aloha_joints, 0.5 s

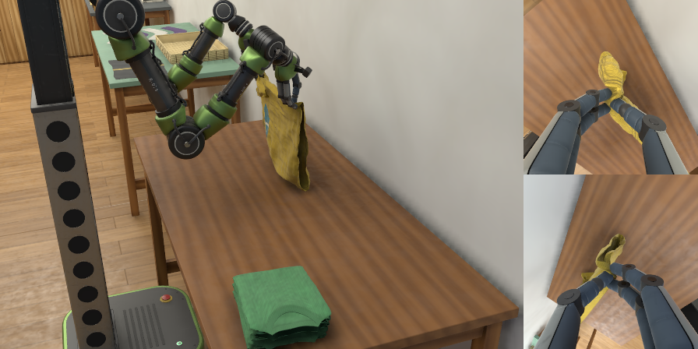R joints 5 15 127 32 -95 155, 556 -187 305, 19 13 -97, -78 -58 -23, 0, tips 0 -5 147, 12 7 148, -12 0 147. L joints -4 17 127 23 -98 152, 557 149 307, 20 0 -98, 73 -67 15, 0, tips 0 7 146, 12 -7 148, -12 -7 147. Torso joints 671. Base. Camera -47 -1770 876, 27 86 -43, 95 -31 -3
[-0.064, 0.290, 2.211, 0.405, -1.707, 2.649, 0.00, 0.000, 0.007, 0.146, 0.012, -0.007, 0.148, -0.012, -0.007, 0.147, 0.095, 0.264, 2.212, 0.562, -1.665, 2.705, 0.00, 0.000, -0.005, 0.147, 0.012, 0.007, 0.148, -0.012, 0.000, 0.147, 0.671, 0.000, 0.000, 0.000]

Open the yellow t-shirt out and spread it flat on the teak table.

[-0.062, 0.318, 2.198, 0.407, -1.716, 2.649, 0.00, 0.000, -0.010, 0.137, 0.012, 0.007, 0.141, -0.012, 0.006, 0.141, 0.095, 0.291, 2.199, 0.566, -1.670, 2.708, 0.00, 0.000, 0.011, 0.138, 0.012, -0.009, 0.141, -0.012, -0.011, 0.141, 0.671, 0.000, 0.000, 0.000]
